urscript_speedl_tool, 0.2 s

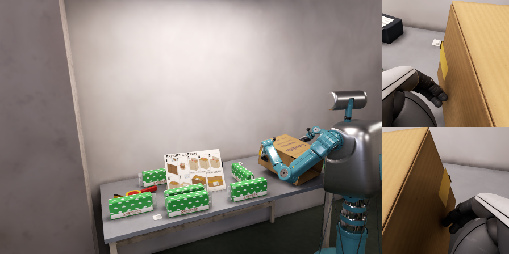R 864 677 2074, -49 68 -54, -49 29 82, 72, tips 15 3 124, 21 91 126, 4 89 125. L 585 678 1878, 67 69 28, 62 -31 -73, 68, tips 6 -6 124, 18 -90 125, 4 -88 125. Base. Camera 1607, -1 21 98, 100 5 0

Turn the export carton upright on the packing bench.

speedl(in_tool([-0.086, 0.039, 0.084, 0.34, -0.06, 0.42]), a=5) # right
rq_move(66) # right
set_thumb([0.000, 0.006, 0.000]) # right
set_index([0.001, -0.007, -0.001]) # right
set_middle([0.000, 0.000, 0.000]) # right
speedl(in_tool([-0.082, -0.042, 0.086, -0.37, -0.05, -0.38]), a=5) # left
rq_move(73) # left
set_thumb([0.000, 0.010, 0.000]) # left
set_index([0.000, 0.000, 0.000]) # left
set_middle([0.000, 0.000, 0.000]) # left
set_base([0.000, 0.000, 0.00])
